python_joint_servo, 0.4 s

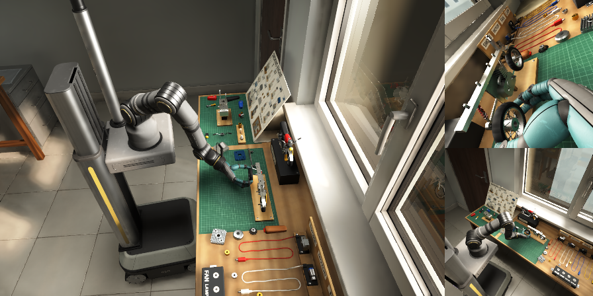R joints 51 51 20 129 9 -66 81, 465 -239 56, 97 -4 -25, -13 -93 -35, 50, tips 12 8 104, 20 71 105, 5 71 105. Torso joints 527. Base. Camera 249 -1055 998, 10 72 -68, 98 -18 -5
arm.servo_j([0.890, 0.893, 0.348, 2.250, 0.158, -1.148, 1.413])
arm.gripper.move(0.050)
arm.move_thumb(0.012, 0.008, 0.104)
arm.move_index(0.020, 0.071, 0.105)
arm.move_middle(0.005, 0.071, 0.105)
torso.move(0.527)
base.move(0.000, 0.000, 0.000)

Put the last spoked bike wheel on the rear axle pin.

arm.servo_j([0.871, 0.866, 0.361, 2.238, 0.234, -1.093, 1.372])
arm.gripper.move(0.035)
arm.move_thumb(0.014, 0.028, 0.101)
arm.move_index(0.020, 0.059, 0.104)
arm.move_middle(0.005, 0.059, 0.103)
